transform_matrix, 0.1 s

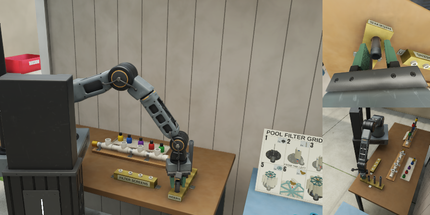R -64 -504 65, 0 0 -100, -10 99 0, 34. Base. Camera -1204 -368 774, 95 -5 -31, -4 -100 3
matrix: -0.995 -0.101 0.000 -0.064 -0.101 0.995 -0.004 -0.504 0.001 -0.004 -1.000 0.065; gripper: 0.034
base: 0.000 0.000 0.000

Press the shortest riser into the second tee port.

matrix: -0.995 -0.101 -0.001 -0.064 -0.101 0.995 -0.005 -0.504 0.001 -0.005 -1.000 0.065; gripper: 0.000
